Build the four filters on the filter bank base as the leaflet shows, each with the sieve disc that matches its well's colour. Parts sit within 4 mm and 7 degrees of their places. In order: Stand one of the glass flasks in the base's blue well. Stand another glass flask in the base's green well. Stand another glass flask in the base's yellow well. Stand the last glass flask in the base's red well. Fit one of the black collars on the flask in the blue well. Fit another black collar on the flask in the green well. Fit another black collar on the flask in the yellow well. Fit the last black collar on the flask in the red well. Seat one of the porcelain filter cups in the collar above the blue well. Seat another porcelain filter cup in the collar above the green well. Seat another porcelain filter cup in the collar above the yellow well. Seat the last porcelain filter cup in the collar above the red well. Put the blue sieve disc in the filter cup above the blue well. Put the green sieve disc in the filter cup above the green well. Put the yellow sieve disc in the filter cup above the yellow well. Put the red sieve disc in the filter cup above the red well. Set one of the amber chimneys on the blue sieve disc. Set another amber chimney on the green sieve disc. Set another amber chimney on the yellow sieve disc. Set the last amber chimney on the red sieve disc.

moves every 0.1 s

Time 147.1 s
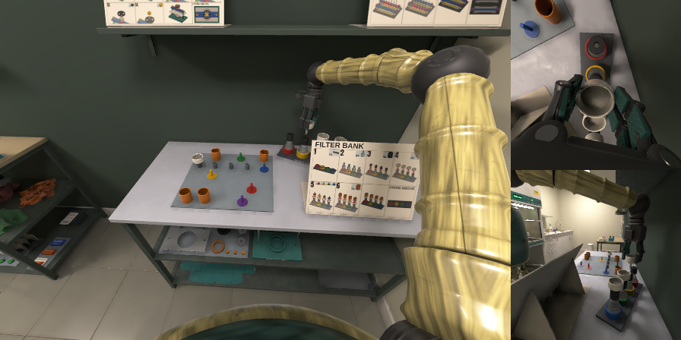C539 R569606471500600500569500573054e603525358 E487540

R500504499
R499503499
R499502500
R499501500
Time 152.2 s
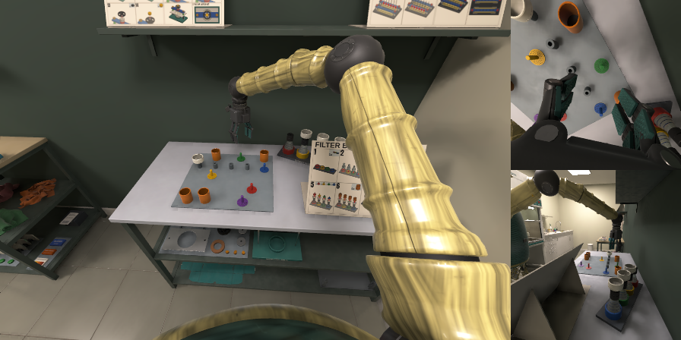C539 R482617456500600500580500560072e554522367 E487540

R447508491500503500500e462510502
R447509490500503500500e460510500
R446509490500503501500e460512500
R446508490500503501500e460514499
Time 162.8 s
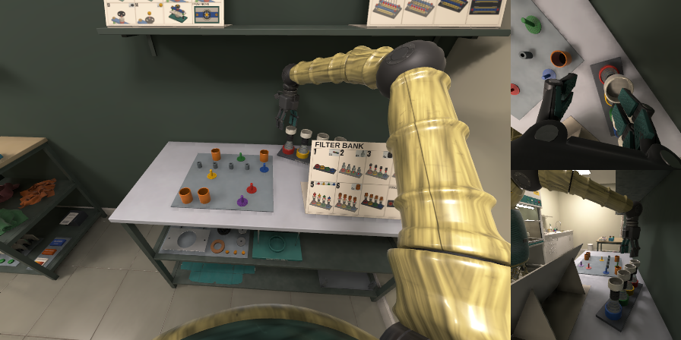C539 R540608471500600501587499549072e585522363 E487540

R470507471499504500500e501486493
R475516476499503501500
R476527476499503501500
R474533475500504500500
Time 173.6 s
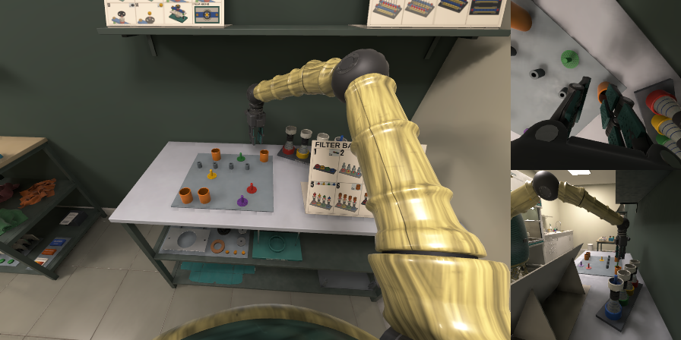C539 R501627466500600499593500537029e560529370 E487540

R456518505e465520507
R460518504e467521506
R469517503e474519505
R477516502
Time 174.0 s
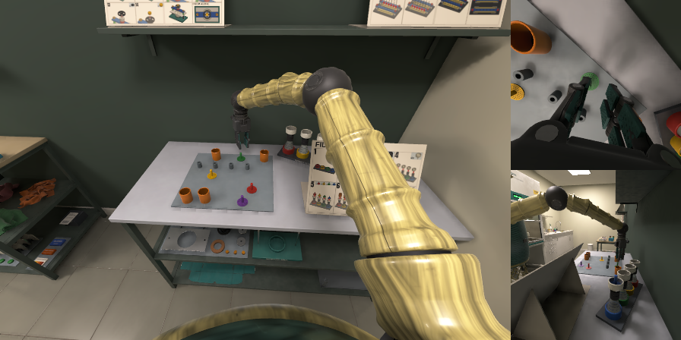C539 R484635468500600499593500537029e546538372 E487540

R487512501
R494508500
R498503500
hold
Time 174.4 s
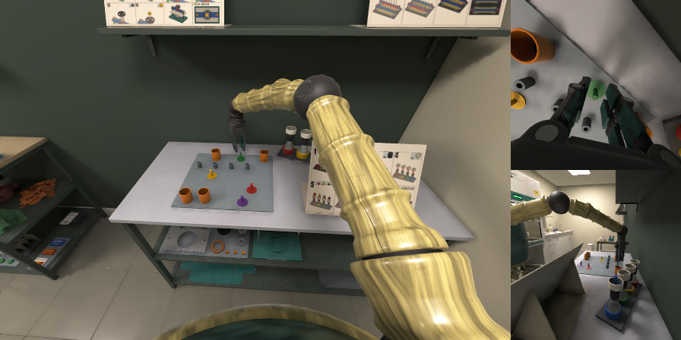C539 R480639468500600500593500537029e542542373 E487540

hold
hold
R501507500
R501514500
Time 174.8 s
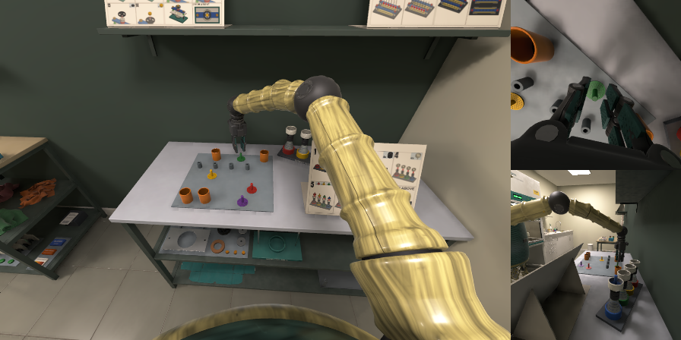C539 R480641468500600500593500537029e542542373 E487540

R501518500
R501517501
R500513500
R500507500
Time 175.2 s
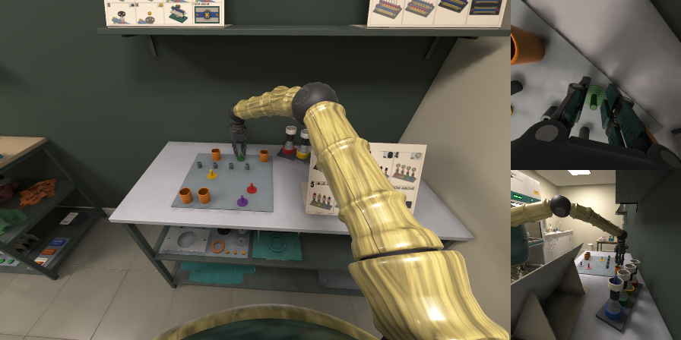C539 R480647468500600500593500537029e541546374 E487540

R500503499
hold
hold
hold
R499500500500500500470
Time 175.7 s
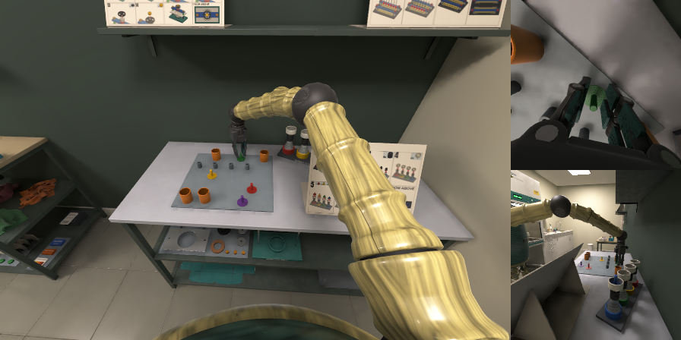C539 R481648468500600500593500537029e542546374 E487540

hold
hold
hold
hold
R500499500
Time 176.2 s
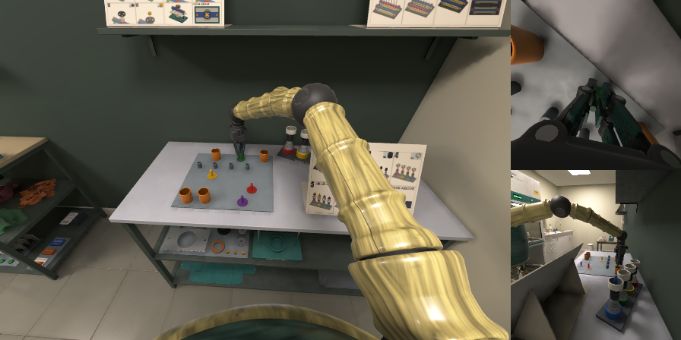C539 R480648468500600500593500537010e541547374 E487540

R501495500
R501487500
R508476499
R520466499e521477496
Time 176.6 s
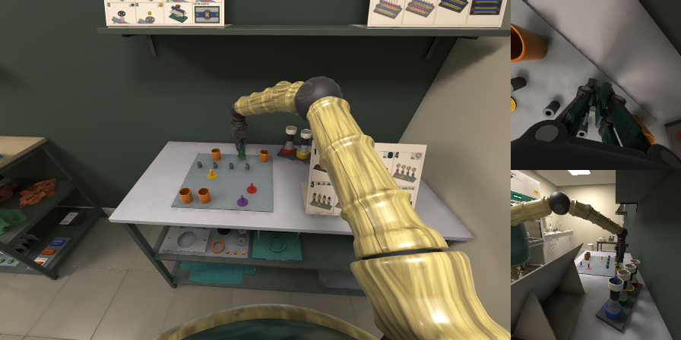C539 R483641468500600500593500537010e543543373 E487540

R531461498e530473494
R539462498e533472492
R543466498e535474491
R545471498e535478492
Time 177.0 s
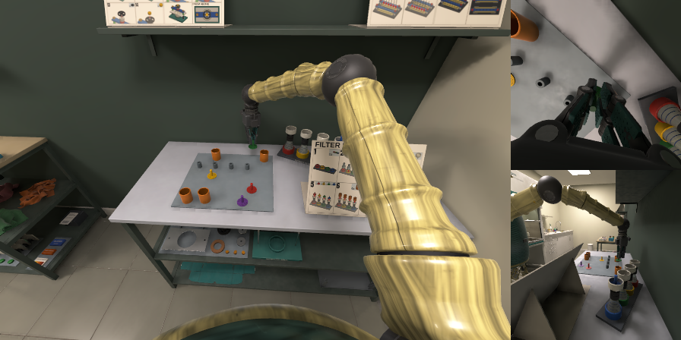C539 R500625468500600501593500537010e557531370 E487540

R547474498e536481491
R549476498e536483490
R550476498e535484489
R550476498e534486488
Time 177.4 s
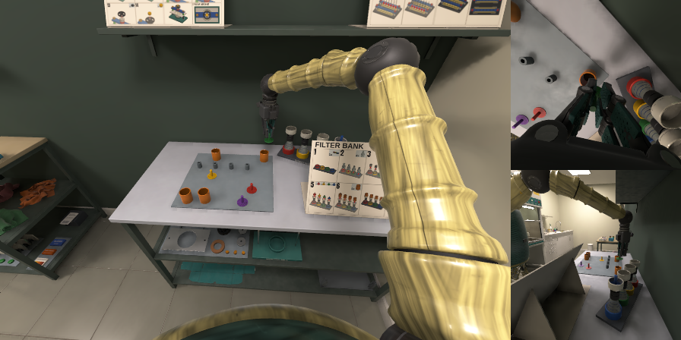C539 R521615467499600500593500537010e573523366 E487540

R549476498e533488488
R549477498e532489488
R549477498e531490487
R548477498e530492487
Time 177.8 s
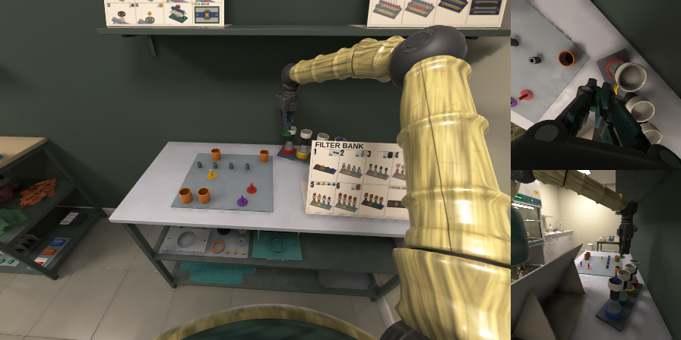C539 R542605466499600500593500537010e588517360 E487540

R549478497
R551482498
R552488498
R553493498e529502489
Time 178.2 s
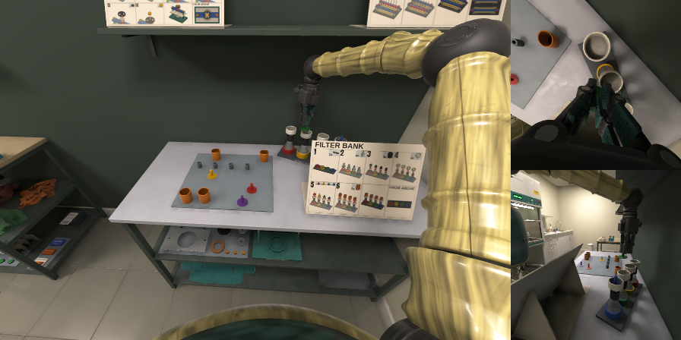C539 R565599465500600500593500537010e600515354 E487540

R551498498e528505490
R548502497e525506491
R538506497e520507494
R525509498
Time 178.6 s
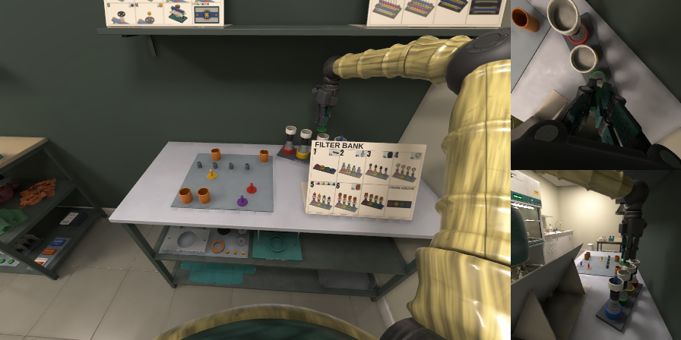C539 R584600464499600500593501537010e611518350 E487540

R513510499
R505509500
R500506500
R499503499
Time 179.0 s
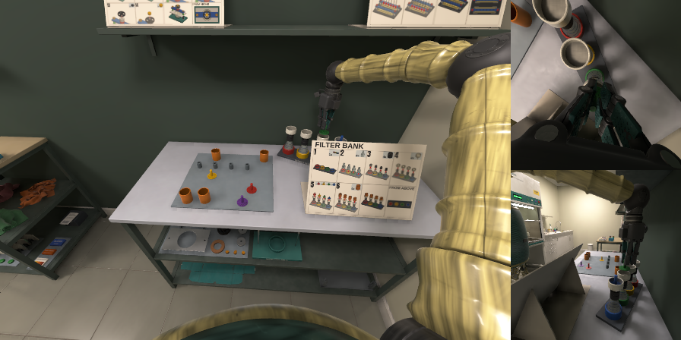C539 R586604464500600500593500537010e613519350 E487540

R499502499
hold
R499500500
hold
hold
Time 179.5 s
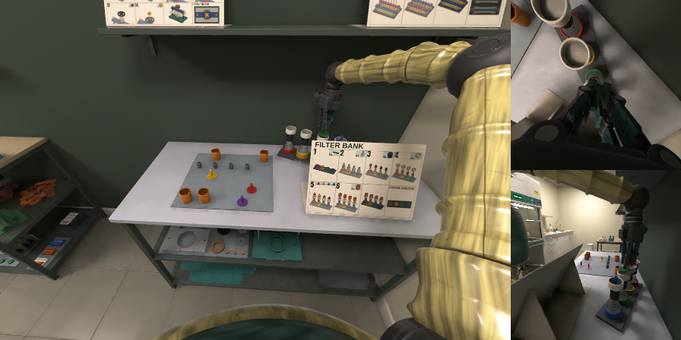C539 R586604464500600500593500537010e613520350 E487540

R499500499
R500502499
R500504499
R500505499
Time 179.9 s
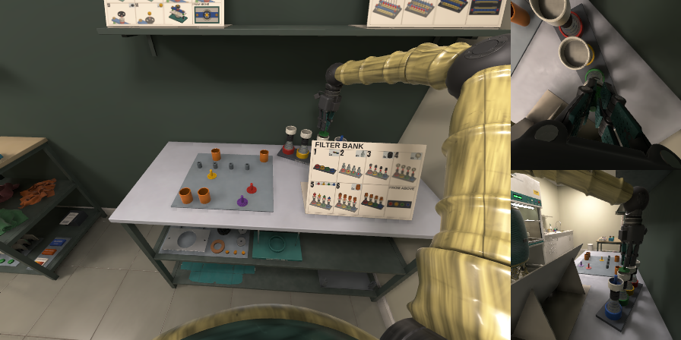C539 R586606464500600500593500537010e613520350 E487540

R499505500
R499504500
R499504499
R500505499
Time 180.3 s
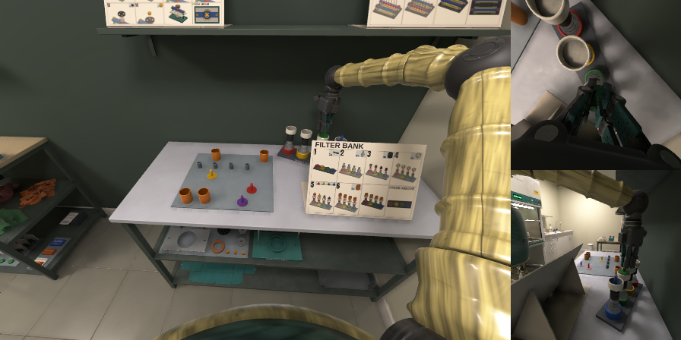C539 R586608464500600500593500537010e613521351 E487540

R500505500
R499505500
R499505500
R499505499
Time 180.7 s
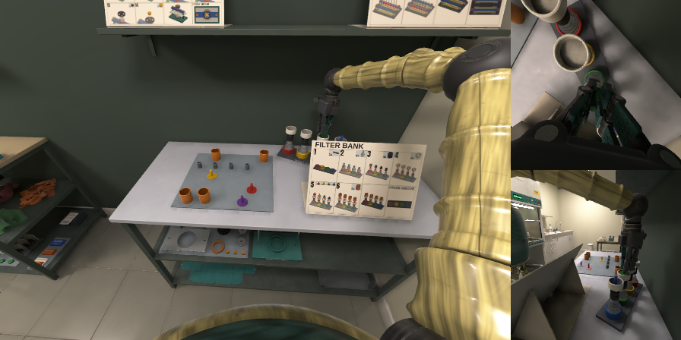C539 R586611464500600500593500537010e613522351 E487540

R500505499
R500505499
R500505499
R499503500
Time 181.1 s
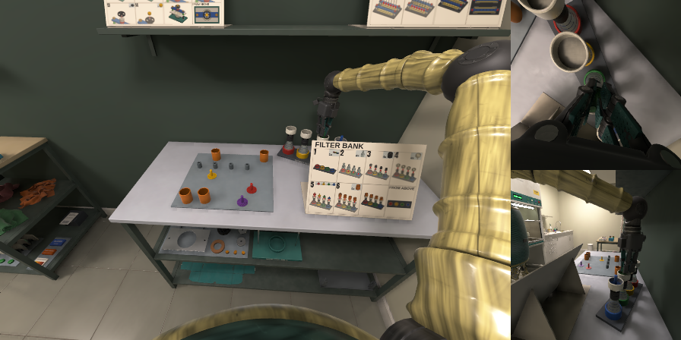C539 R586613464500600500593500537010e613522352 E487540

hold
hold
hold
R500500499500500500519
R500498499
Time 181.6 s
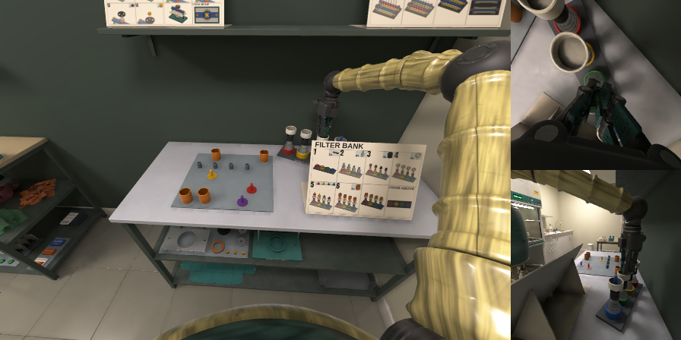C539 R586613464500600500593500537011e613523352 E487540

R499492500
R498483500
R494476498e500492496
R487474496
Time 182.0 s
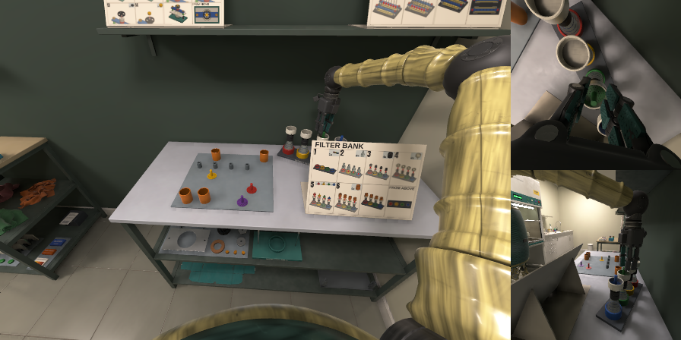C539 R585607464500600500593500537029e613520351 E487540

R472480493500501500500
R457490490500502500500
R448502488500502500500e483489502
R447509488500502500500e482493505
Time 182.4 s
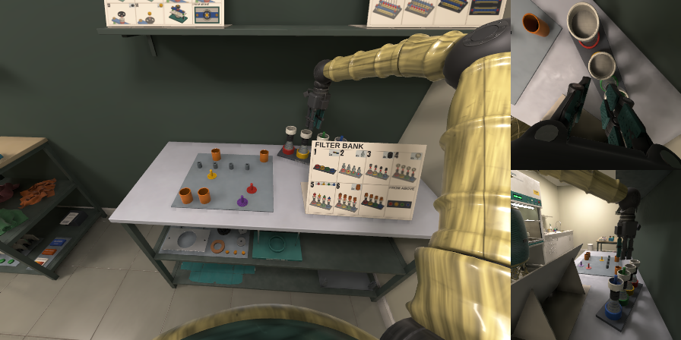C539 R570603460500600500594500535029e608514350 E487540

R448513488500502500500e479494506
R449513488500502500500e478495507
R448513488500502500500e477496507
R448512487500502501500e475496508
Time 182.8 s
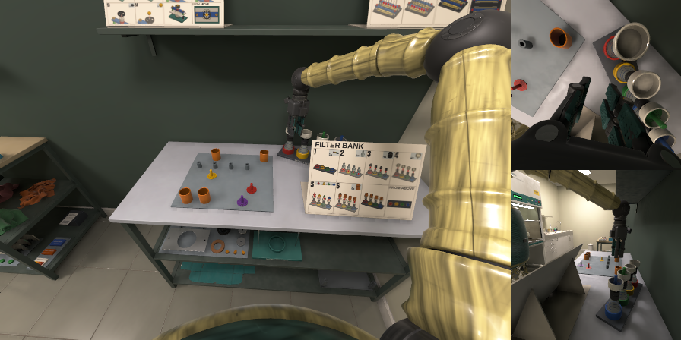C539 R547608455501600500595499532029e598512353 E487540

R448512488500502501500e473497508
R448513488e472498508
R447513488500502500500e470499508
R448513487500502500500e469499508
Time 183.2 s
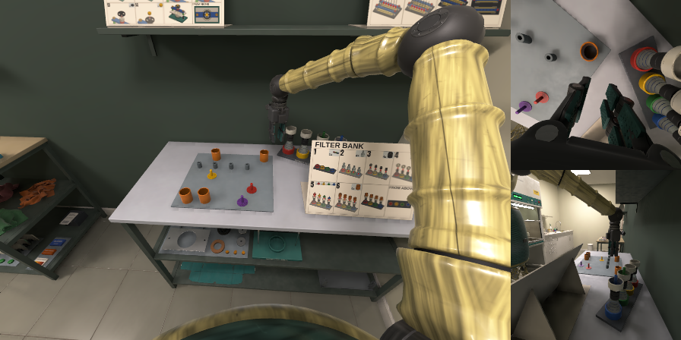C539 R525614450500600500596500529029e585511357 E487540

R448513487500502500500e468500508
R448513488500502501500e467501507
R448513488500502501500e466503507
R448513488500502500500e466504506
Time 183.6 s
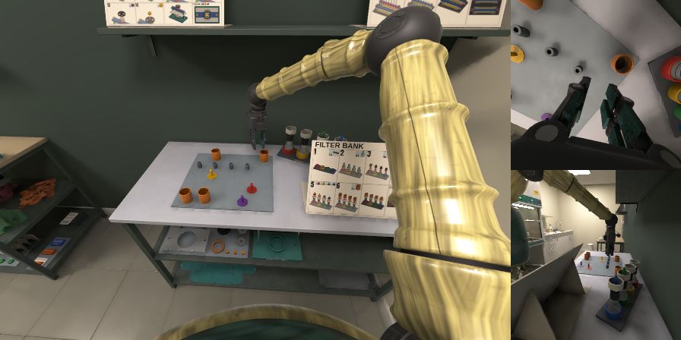C539 R502620445500600500597500526029e570511360 E487540

R448513488500502500500
R449513488
R448513488500502501500
R448512487e464508504
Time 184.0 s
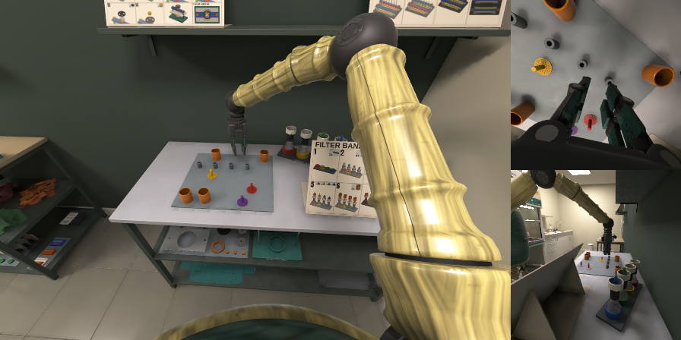C539 R480626440500600500597500523029e553513362 E487540

R448513487501502500500e464510503
R449513488501502500500
R452514489
R456514489500501501500
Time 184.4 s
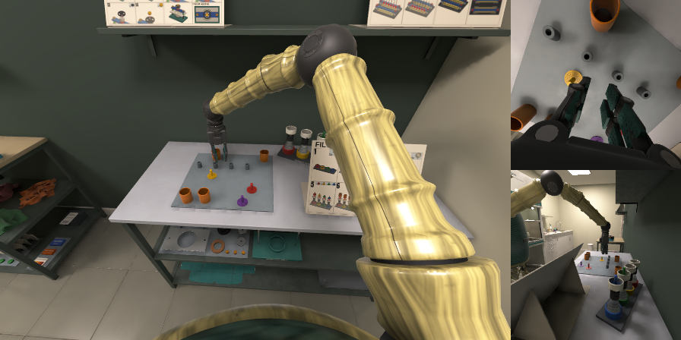C539 R458632434501600500598499521029e537518363 E487540

R466514492
R475514494
R486512496e490510503
R493508498e496507503
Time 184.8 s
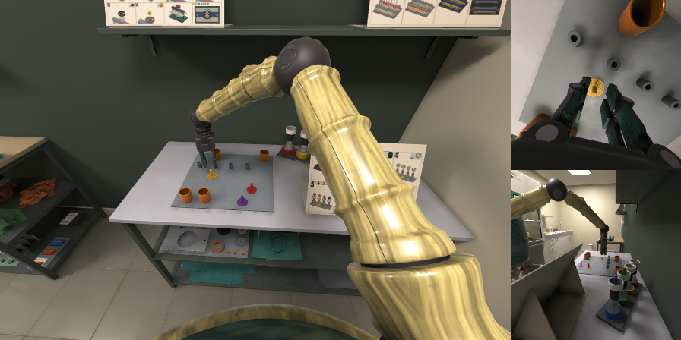C539 R447638432500600500598500520029e528523364 E487540

Re499502501
R499501500
hold
hold
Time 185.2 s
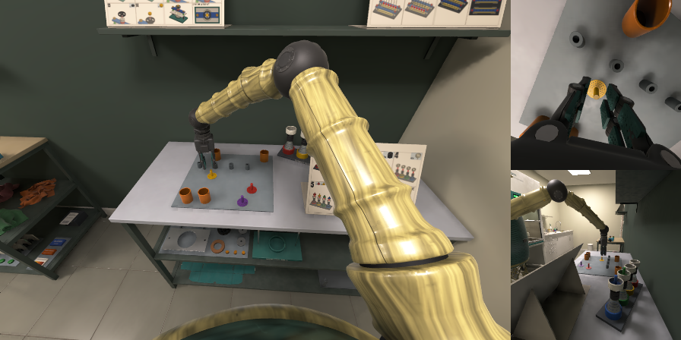C539 R446639432500600500598500520029e527524364 E487540

hold
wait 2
R501500500
hold
hold
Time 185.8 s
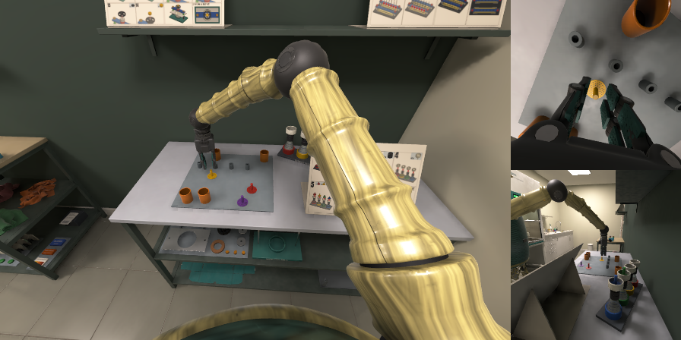C539 R446639432500600500598500520029e527524364 E487540

hold
R502507501
R504514502
R503518502
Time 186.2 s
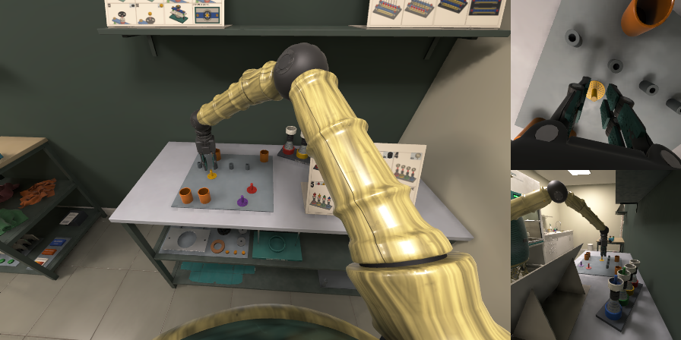C539 R447642432500600500598500520029e527525365 E487540

R501517501
R500512499
R500508499
R500503500
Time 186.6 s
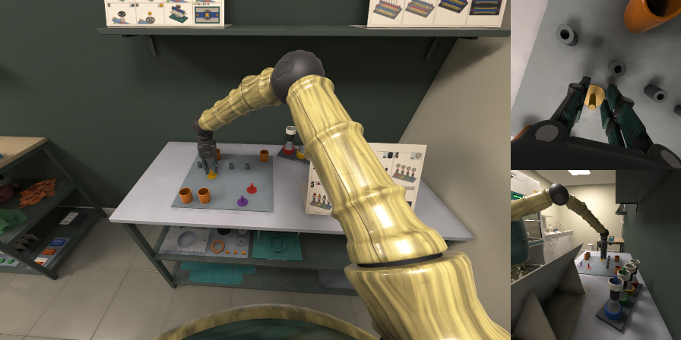C539 R447648432500600500598500520029e526528366 E487540

hold
hold
hold
R500500500500500500470
R500500500
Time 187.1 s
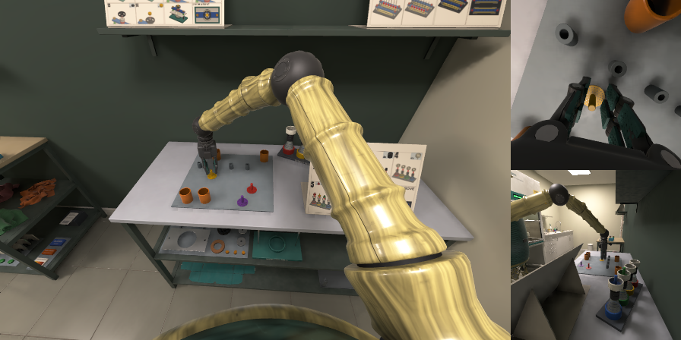C539 R447648432500600500598500520026e526528366 E487540

hold
hold
hold
hold
R500495500e503499500
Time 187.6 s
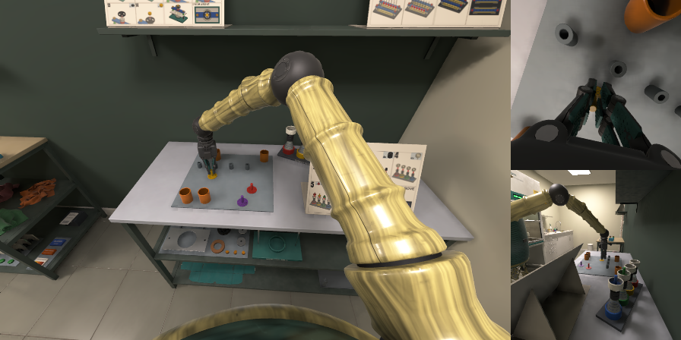C539 R447648432500600500598500520010e526528366 E487540

R502488500e505495499
R511480503e512488498
R526476509e522485499
R539475514e532485500
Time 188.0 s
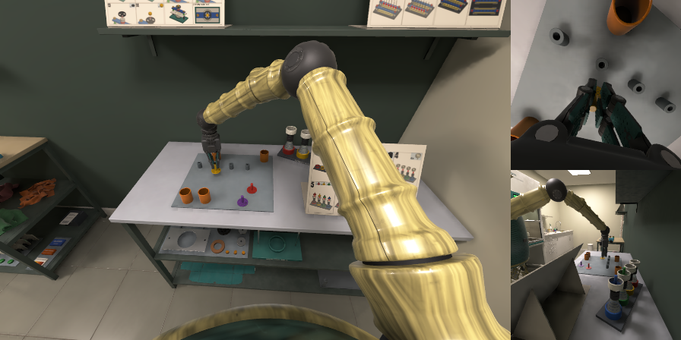C539 R455639435500600501598500520010e532524365 E487540

R547477516e536487500
R549479517e536488499
R549479517e536490499
R549481516e535491498
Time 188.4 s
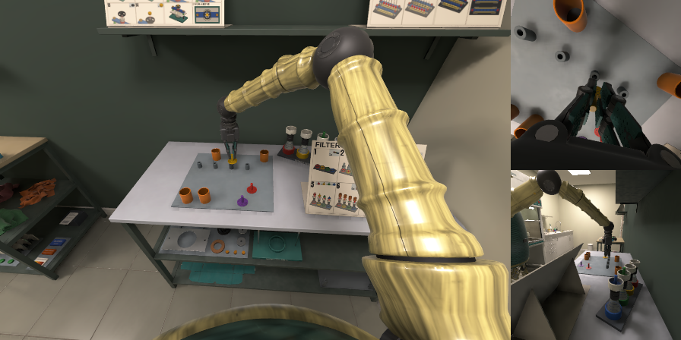C539 R476630442499600500598501520010e548518365 E487540

R550481517e534493498
R550481518e533494497
R549481518e531496497
R549480518e531496496
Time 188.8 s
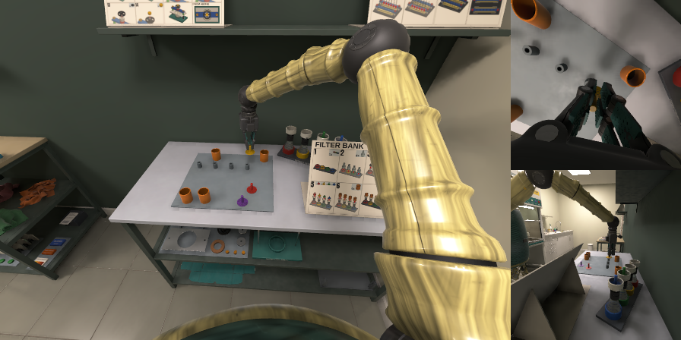C539 R497622450499600500598501520010e563515363 E487540

R549481517e530497496
R549482516e528498496
R550481517e527499495
R550480518e526501496
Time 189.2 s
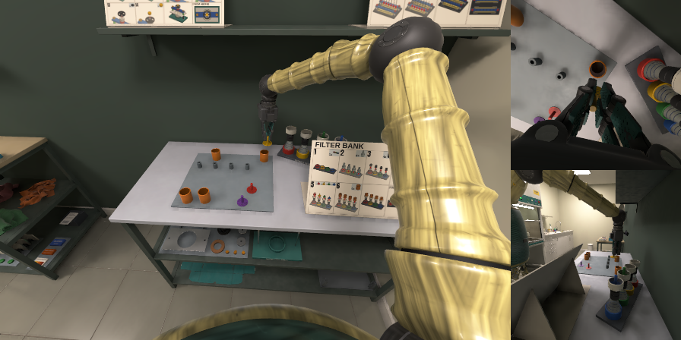C539 R519613458499600500598501520010e576514361 E487540

R548481517e524502496
R549481517e522502496
R549482517e520503497
R549482517e519505498
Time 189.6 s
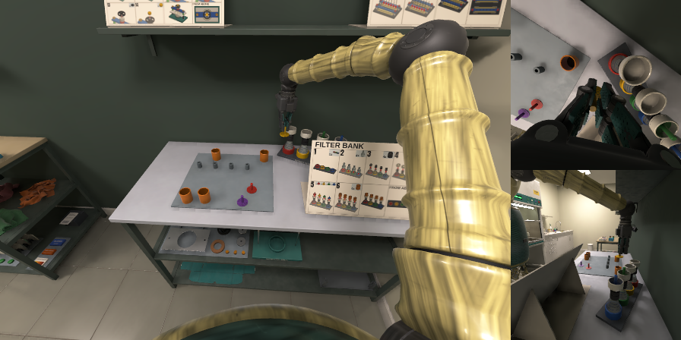C539 R541605465499600500598501520010e586516359 E487540

R550484517e518507499
R549487517e515509500
R547492517e513511502
R539497514e510511503
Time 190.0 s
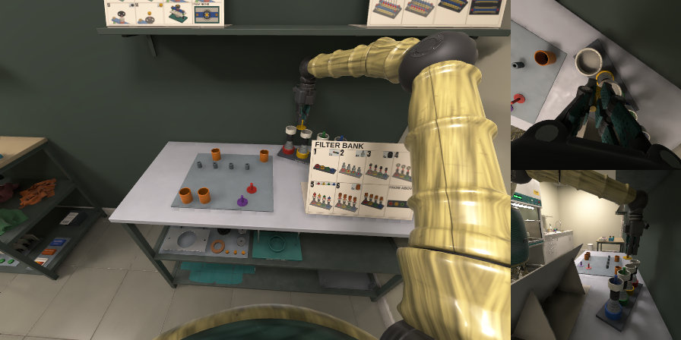C539 R562601473499600500598501520010e593520359 E487540

R529501510e507509502
R517504506e503507502
R507506502e502505502
R501505500
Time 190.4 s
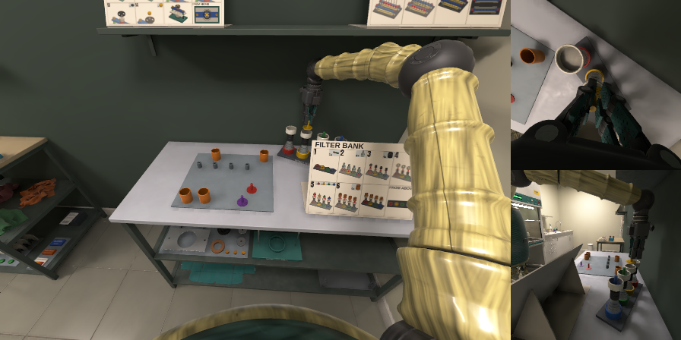C539 R568603475500600500598500520010e596523360 E487540

R500504500
hold
R499501499
hold
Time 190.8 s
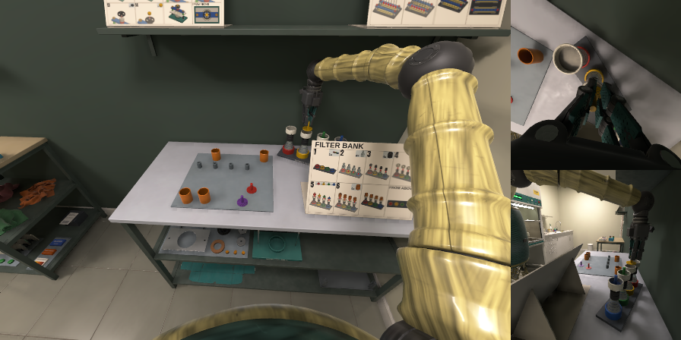C539 R568604475500600500598500520010e596524360 E487540

R499500499
hold
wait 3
R498499499
hold
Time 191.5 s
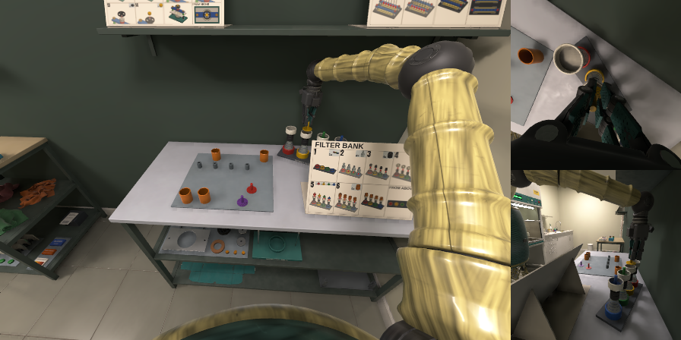C539 R568604475500600500598500520010e596524360 E487540

hold
hold
R499500499
R499502499
R500504499
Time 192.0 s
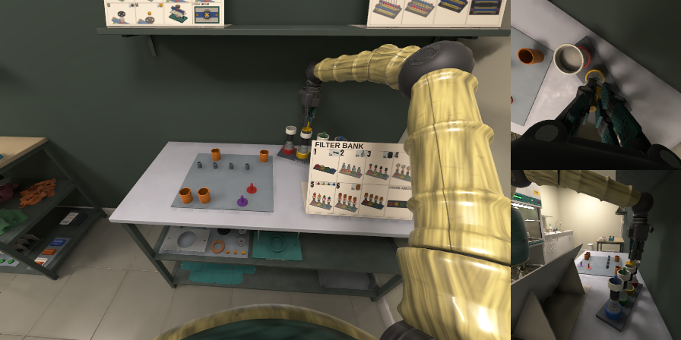C539 R568605475500600500598500520010e596524360 E487540

R500506499
R500506499
R499505499
R499504499
